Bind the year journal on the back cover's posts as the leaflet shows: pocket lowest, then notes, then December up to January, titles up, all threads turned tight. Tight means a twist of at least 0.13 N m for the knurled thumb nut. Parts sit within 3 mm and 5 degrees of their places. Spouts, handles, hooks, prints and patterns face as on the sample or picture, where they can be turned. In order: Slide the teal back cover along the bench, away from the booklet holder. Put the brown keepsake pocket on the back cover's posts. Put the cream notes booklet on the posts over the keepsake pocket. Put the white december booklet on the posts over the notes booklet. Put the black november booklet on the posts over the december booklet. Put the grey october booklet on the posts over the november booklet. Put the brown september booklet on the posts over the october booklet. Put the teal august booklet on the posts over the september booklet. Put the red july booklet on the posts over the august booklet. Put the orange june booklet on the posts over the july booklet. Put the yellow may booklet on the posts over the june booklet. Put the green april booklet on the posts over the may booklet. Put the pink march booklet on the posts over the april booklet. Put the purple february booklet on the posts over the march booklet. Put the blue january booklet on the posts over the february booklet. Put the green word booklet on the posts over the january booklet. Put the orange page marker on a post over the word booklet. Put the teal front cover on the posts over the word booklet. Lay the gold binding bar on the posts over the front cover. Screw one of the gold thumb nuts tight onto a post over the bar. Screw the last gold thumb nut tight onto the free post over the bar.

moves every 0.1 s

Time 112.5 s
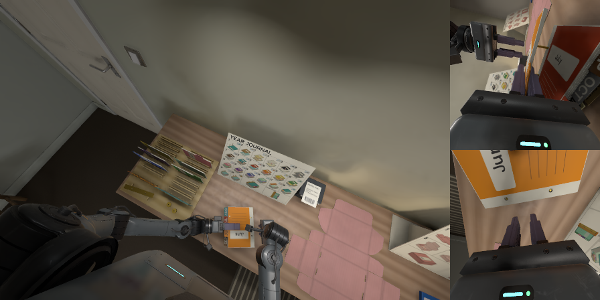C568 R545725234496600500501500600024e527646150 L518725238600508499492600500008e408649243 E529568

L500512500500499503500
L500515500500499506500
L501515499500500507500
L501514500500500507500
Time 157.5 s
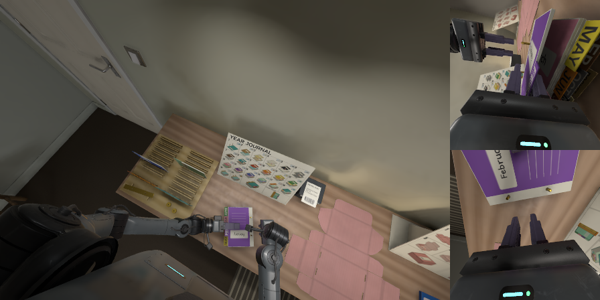C568 R545725234496600500501500600024e527646150 L517729238598519498481598501020e407649244 E529568

L479500501
L470499501
L464496502501500500500
L463492504502500500500
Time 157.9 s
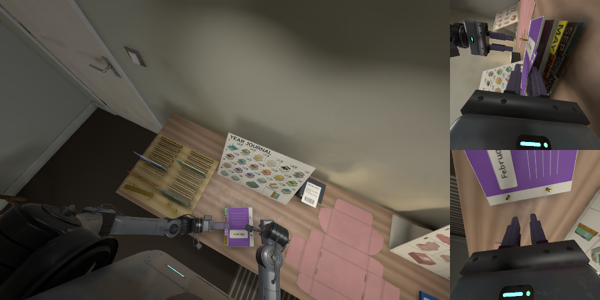C568 R545725234496600500501500600024e527646150 L504728239598519498481598502020e398645244 E529568

L469481508505501500500e469483513
L477469511509502499500e467479519
L484458516512503499500e466475522
L488452519513504500500e467471526
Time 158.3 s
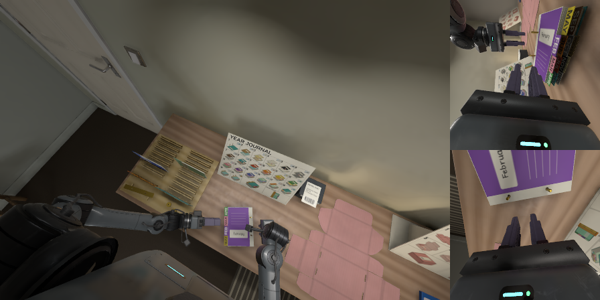C568 R545725234496600500501500600024e527646150 L494713245598519497482597517020e383636252 E529568

L485456522513507502500e469466533
L477465525511511505500e473461538
L467477528508515509500e476454542
L459487531507518513500
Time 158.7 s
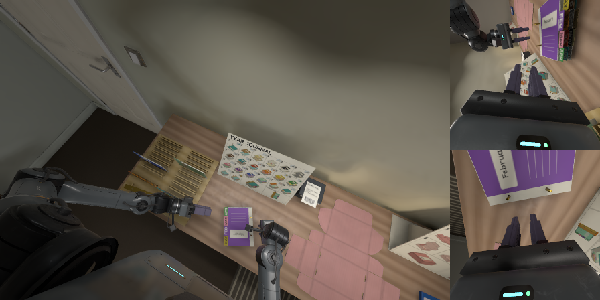C568 R545725234496600500501500600024e527646150 L482700256593531483476591535020e371618268 E529568

L454493533507520515500
L452495534507521515500
L450496534508521515500
L450496535509522515500
